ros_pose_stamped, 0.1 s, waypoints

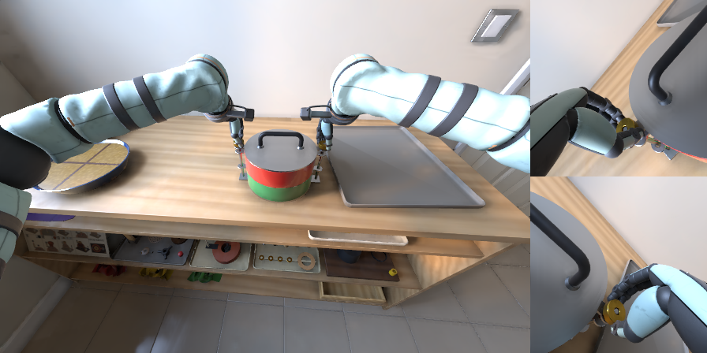R 644 -112 136, 0 0 -100, 100 -7 0, 17, tips -2 25 102, 20 51 104, 7 57 105. L 644 120 136, 0 0 -100, -100 7 0, 15, tips 28 -26 102, 18 -57 105, 4 -51 103. Base. Head 4 29. Camera 220 10 413, 72 6 -69, 7 -100 -1
right_pose: {position: {x: 0.6439, y: -0.1124, z: 0.1357}, orientation: {x: 0.732, y: 0.682, z: -0.002, w: 0.000}}
right_gripper: {position: 0.0167}
right_thumb: {thumb_x: -0.0015, thumb_y: 0.0245, thumb_z: 0.1018}
right_index: {index_x: 0.0205, index_y: 0.0510, index_z: 0.1036}
right_middle: {middle_x: 0.0065, middle_y: 0.0567, middle_z: 0.1049}
left_pose: {position: {x: 0.6442, y: 0.1197, z: 0.1355}, orientation: {x: 0.682, y: -0.731, z: -0.001, w: 0.001}}
left_gripper: {position: 0.0148}
left_thumb: {thumb_x: 0.0282, thumb_y: -0.0264, thumb_z: 0.1025}
left_index: {index_x: 0.0176, index_y: -0.0569, index_z: 0.1049}
left_middle: {middle_x: 0.0044, middle_y: -0.0507, middle_z: 0.1034}
base: {forward: 0.0000, left: 0.0000, turn_left: 0.000}
head: {pan: 0.068, tilt: 0.504}

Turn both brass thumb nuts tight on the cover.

right_pose: {position: {x: 0.6438, y: -0.1148, z: 0.1380}, orientation: {x: 0.768, y: 0.641, z: -0.002, w: 0.001}}
right_gripper: {position: 0.0028}
right_thumb: {thumb_x: 0.0228, thumb_y: 0.0450, thumb_z: 0.0956}
right_index: {index_x: 0.0184, index_y: 0.0476, index_z: 0.1025}
right_middle: {middle_x: 0.0043, middle_y: 0.0456, middle_z: 0.1008}
left_pose: {position: {x: 0.6437, y: 0.1162, z: 0.1363}, orientation: {x: 0.642, y: -0.767, z: 0.000, w: 0.000}}
left_gripper: {position: 0.0000}
left_thumb: {thumb_x: 0.0078, thumb_y: -0.0460, thumb_z: 0.0952}
left_index: {index_x: 0.0188, index_y: -0.0439, index_z: 0.1019}
left_middle: {middle_x: 0.0054, middle_y: -0.0466, middle_z: 0.1020}
base: {forward: 0.0000, left: -0.0001, turn_left: -0.001}
head: {pan: 0.068, tilt: 0.506}
